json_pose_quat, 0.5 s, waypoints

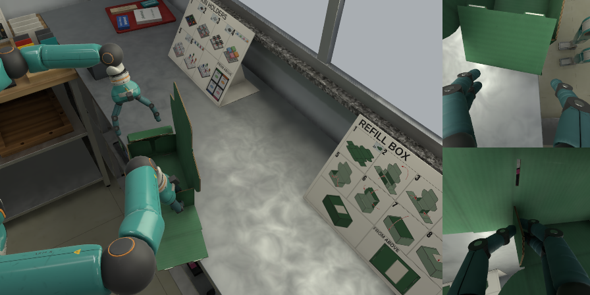R 585 -111 45, 40 10 -91, 14 97 17, 0, tips 0 -7 144, 12 9 147, -12 8 147. L 605 208 87, 4 -38 -93, -99 12 -10, 119, tips 0 68 145, 12 -67 147, -12 -67 146. Base. Camera 333 -738 948, 37 59 -72, 84 -54 0
{"right": {"position": [0.585, -0.111, 0.045], "rotation": [0.201, 0.088, 0.973, 0.071], "gripper": 0.000, "thumb": [0.000, -0.007, 0.144], "index": [0.012, 0.009, 0.147], "middle": [-0.012, 0.008, 0.147]}, "left": {"position": [0.605, 0.208, 0.087], "rotation": [0.109, 0.644, -0.740, 0.159], "gripper": 0.119, "thumb": [0.000, 0.068, 0.145], "index": [0.012, -0.067, 0.147], "middle": [-0.012, -0.067, 0.146]}, "base": [0.000, 0.000, 0.000]}

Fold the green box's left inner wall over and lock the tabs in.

{"right": {"position": [0.585, -0.113, 0.041], "rotation": [0.199, 0.089, 0.974, 0.069], "thumb": [0.000, -0.002, 0.142], "index": [0.012, 0.003, 0.145], "middle": [-0.012, 0.002, 0.145]}, "left": {"position": [0.597, 0.177, 0.077], "rotation": [0.166, 0.633, -0.718, 0.238], "thumb": [0.000, 0.069, 0.146]}}
